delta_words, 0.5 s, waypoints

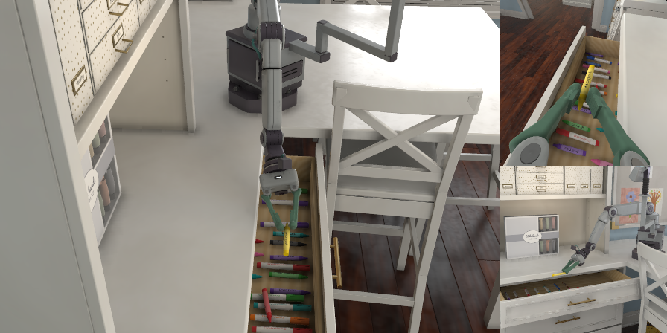R 84 814 966, 14 54 -83, -98 18 -4, 12. Camera 1727, 0 56 83, 100 0 0

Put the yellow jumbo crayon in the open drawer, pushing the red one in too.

R right 25 down 101 away 59 tipaway 7 cw 2 close 3
